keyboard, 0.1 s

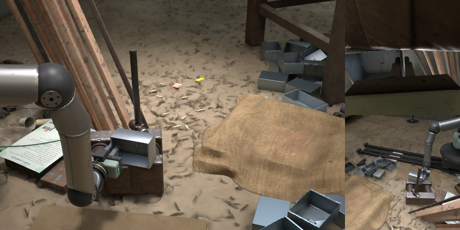R -195 779 1128, 29 0 96, -96 0 29, 11. Base. Camera 951, -1 51 86, 100 2 0

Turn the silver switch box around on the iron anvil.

> z22
